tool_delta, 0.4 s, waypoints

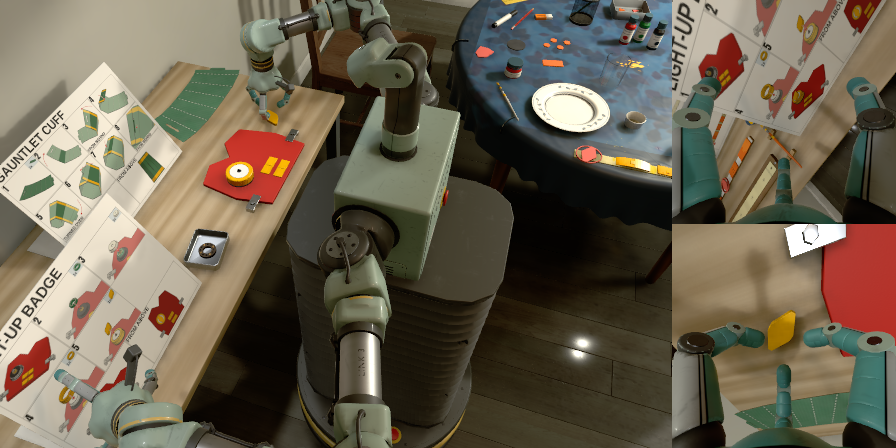R -208 1040 1247, 1 100 0, -92 0 -40, 47, tips 0 -32 133, 28 16 132, -27 16 133. L -395 890 338, -61 66 44, 73 24 64, 142, tips 0 82 147, 71 -41 147, -71 -41 147. Base. Camera 1876, -1 78 62, 100 1 0

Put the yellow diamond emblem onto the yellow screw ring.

R500500536500500500499t500500500i500500500m500501500 L500500500500500500500 B500500500
